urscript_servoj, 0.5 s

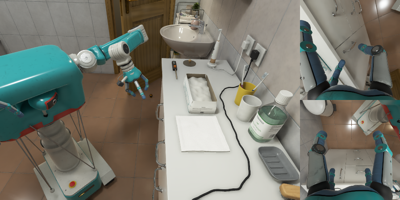R joints 126 62 -69 110 129 -101 -8, 349 -146 1026, 0 0 -100, 0 100 0, 126, tips 0 -73 123, 72 0 123, 0 72 123, -72 0 123. L joints 59 102 -25 141 -88 96 -56, 366 387 893, 35 23 -91, -36 -86 -36, 48, tips 0 35 124, 96 0 108, 0 -27 124, -96 0 108. Torso joints 248. Camera 883 -46 1402, -55 53 -64, 68 73 2
servoj([2.1952, 1.0786, -1.2011, 1.9173, 2.2551, -1.7690, -0.1403]) # right
rq_move(0) # right
set_thumb([0.000, -0.073, 0.123]) # right
set_index([0.072, 0.000, 0.123]) # right
set_middle([0.000, 0.072, 0.123]) # right
set_ring([-0.072, 0.000, 0.123]) # right
servoj([1.0298, 1.7766, -0.4422, 2.4537, -1.5312, 1.6719, -0.9838]) # left
rq_move(158) # left
set_thumb([0.000, 0.035, 0.124]) # left
set_index([0.096, 0.000, 0.108]) # left
set_middle([0.000, -0.027, 0.124]) # left
set_ring([-0.096, 0.000, 0.108]) # left
set_torso([0.248])

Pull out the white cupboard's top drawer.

servoj([2.1512, 1.2444, -1.1813, 1.9715, 2.2604, -1.8231, -0.2434]) # right
servoj([1.3665, 1.2626, -1.0387, 2.3789, -2.0539, 1.9376, -0.8442]) # left
rq_move(206) # left
set_thumb([0.000, 0.020, 0.120]) # left
set_index([0.095, 0.000, 0.110]) # left
set_middle([0.000, -0.014, 0.119]) # left
set_ring([-0.095, 0.000, 0.110]) # left
set_torso([0.247])
